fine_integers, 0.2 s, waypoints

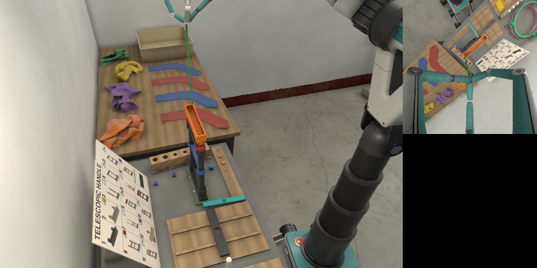R 580 -255 638, 9 5 -99, 88 47 10, 1, tips 0 -5 166, 7 4 167, -7 4 167. Base. Camera 610 594 951, -6 -76 -65, -100 10 -2
57953,-25462,63792,15887,26453,1319,100,0,-517,16613,665,393,16663,-681,381,16655,0,0,0

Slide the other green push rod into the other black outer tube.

58589,-25121,63592,16034,26416,1251,0,0,-106,16408,-329,-13,16064,218,-26,16062,-9,4,0
